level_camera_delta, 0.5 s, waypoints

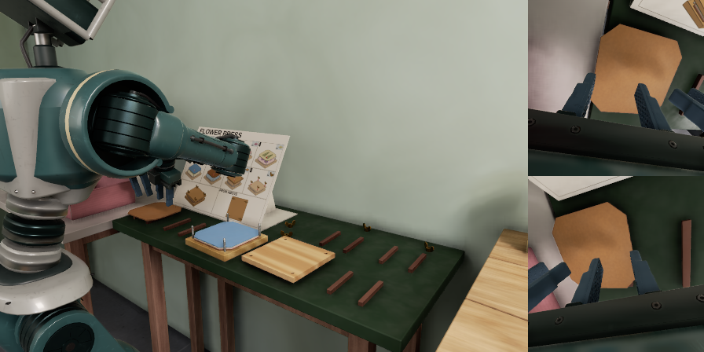R -325 367 1165, -13 94 31, 74 30 -60, 37. L -414 366 1236, 25 97 -1, 76 -20 -61, 53. Base. Camera 434, 0 25 97, 100 2 0

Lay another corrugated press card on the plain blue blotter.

R500515504500500500500 L500515505500500500500
